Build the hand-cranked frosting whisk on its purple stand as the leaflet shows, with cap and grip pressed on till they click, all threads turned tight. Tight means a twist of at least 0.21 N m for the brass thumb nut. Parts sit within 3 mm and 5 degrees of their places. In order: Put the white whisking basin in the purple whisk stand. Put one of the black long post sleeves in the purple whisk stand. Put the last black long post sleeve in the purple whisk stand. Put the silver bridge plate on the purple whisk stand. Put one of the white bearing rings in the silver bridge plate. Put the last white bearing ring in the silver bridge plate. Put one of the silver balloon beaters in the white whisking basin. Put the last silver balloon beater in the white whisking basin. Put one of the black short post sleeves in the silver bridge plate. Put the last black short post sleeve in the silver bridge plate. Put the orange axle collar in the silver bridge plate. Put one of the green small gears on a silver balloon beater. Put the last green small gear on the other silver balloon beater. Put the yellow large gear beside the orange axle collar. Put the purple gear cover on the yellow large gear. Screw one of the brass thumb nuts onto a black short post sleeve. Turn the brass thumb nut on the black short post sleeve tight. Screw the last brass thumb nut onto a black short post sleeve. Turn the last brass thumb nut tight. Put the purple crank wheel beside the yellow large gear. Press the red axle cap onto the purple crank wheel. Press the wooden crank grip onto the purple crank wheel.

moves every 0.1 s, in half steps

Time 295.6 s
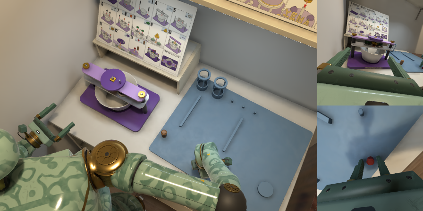C564 R535798317500600500518500402038e538688270 L400760367570494572572500430110e350770256

hold
hold
R500498500500500500462
hold
hold
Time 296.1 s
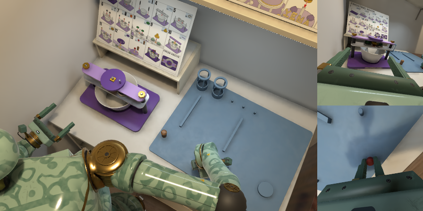C564 R535798317500600500518500402021e538688270 L400760367570494572572500430110e350770256

hold
R497496499
R496478502
R493458508
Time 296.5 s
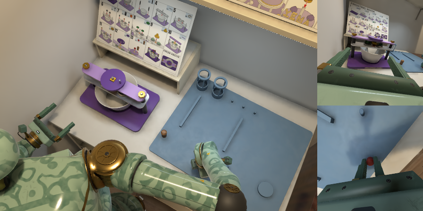C564 R534795317500600500518500402021e537686270 L400760367570494572572500430110e350770256

R478448527
R464444548
R453446565
R447450572e513504538
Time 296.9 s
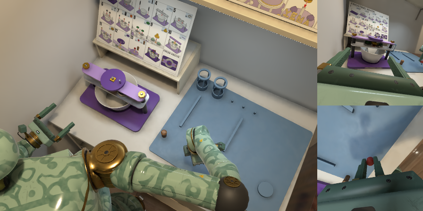C564 R526783329500600500518500402021e538682273 L400760367570494572572500430110e350770256

R446452573e514512545
R444452574
R444452574
R443452572
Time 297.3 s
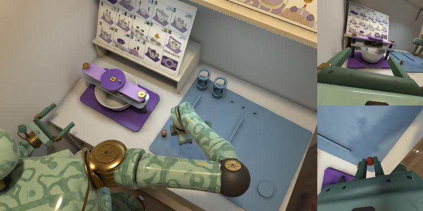C564 R514772345500600500518500402021e541684285 L400760367570494572572500430110e350771256

R440450572
R439450570
R438452568
R437452566
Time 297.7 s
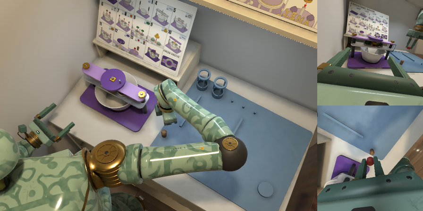C564 R501761360500600500518500402021e542687301 L400760367570494572572500430110e350771256

R437450564
R434450564
R431454563
R428458562
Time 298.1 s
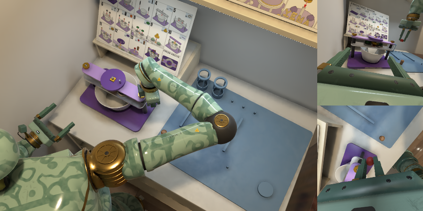C564 R486751374500600500517500402021e539691321 L400760367570494572572500430110e350771256

R426466561
R423472560e454508594
R420476559e448502588
R420480559
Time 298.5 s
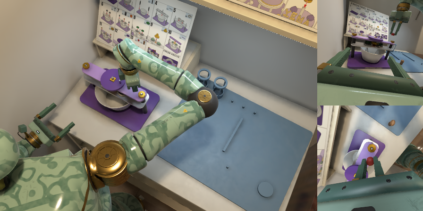C564 R469745388500600500517500402021e528694342 L400760367570494572572500430110e350771256

R419490560
R419496558
R426510549
R435522540503500501500
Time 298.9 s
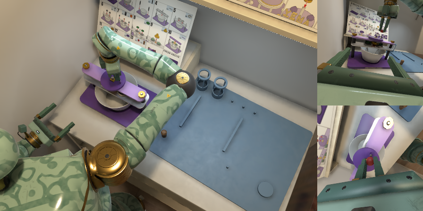C564 R452745400501600500517500402021e513695358 L400760367570494572572500430110e350771256

R457526527
R478524514
R492516506
hold
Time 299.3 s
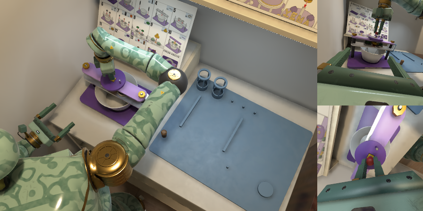C564 R447749403500600501517500401021e507698362 L400760367570494572572500430110e350771256

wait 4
R501498497
hold
hold
hold
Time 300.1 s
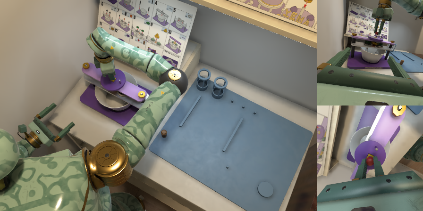C564 R448749403500600501517501402021e507698362 L400760367570494572572500430110e350771256

R499504498
R499510498501500497500
R500512500
R500512500
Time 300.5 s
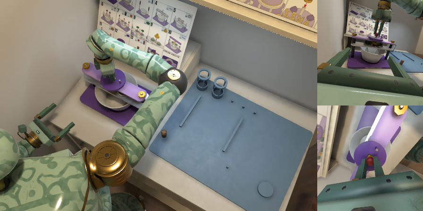C564 R447752403501600501517501402021e507698362 L400760367570494572572500430110e350771256

R502512499
R501510497
R499510498
R499510498
